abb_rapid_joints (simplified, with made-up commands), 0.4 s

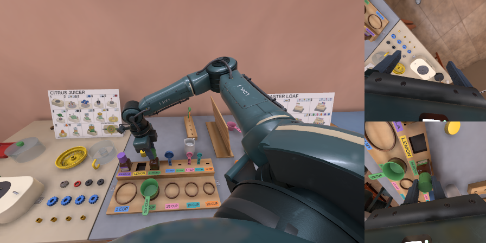R joints 103 34 -116 103 -81 78 11, 431 -164 142, -9 -11 -99, 80 -60 0, 30. L joints 126 60 -99 95 -69 111 -142, 419 332 402, -1 0 -100, 0 100 0, 110. Torso joints 484. Base. Head -40 38. Camera 95 -55 565, 61 -50 -61, -64 -77 0
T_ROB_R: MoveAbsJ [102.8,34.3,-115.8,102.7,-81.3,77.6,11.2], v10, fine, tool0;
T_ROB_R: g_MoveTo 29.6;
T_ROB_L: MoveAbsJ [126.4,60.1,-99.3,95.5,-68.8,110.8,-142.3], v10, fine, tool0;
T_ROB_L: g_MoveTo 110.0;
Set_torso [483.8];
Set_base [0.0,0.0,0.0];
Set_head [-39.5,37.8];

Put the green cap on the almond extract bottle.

T_ROB_R: MoveAbsJ [102.4,34.4,-116.1,102.7,-81.6,77.2,11.8], v10, fine, tool0;
T_ROB_R: g_MoveTo 0.2;
T_ROB_L: MoveAbsJ [126.4,60.0,-99.3,95.3,-68.8,110.8,-142.3], v10, fine, tool0;
Set_base [-0.1,0.0,0.0];
